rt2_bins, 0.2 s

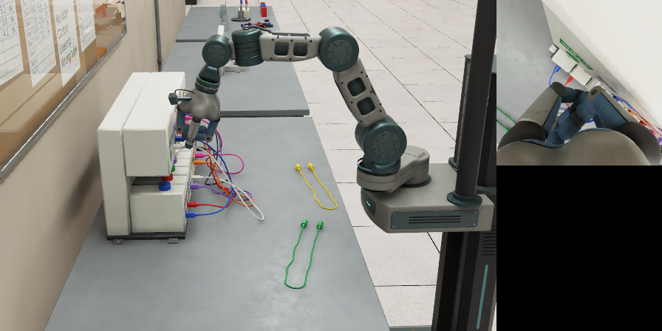R 659 122 220, 31 -4 -95, -7 -100 2, 4, tips 0 5 148, -23 0 93, 0 28 157, 16 0 121. Base. Camera 564 1698 789, -3 -93 -37, -100 4 -1

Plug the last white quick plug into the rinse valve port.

0 128 128 128 128 128 128 244 128 128 128 128 128 128 128 126 128 128 128 128 128 128 128
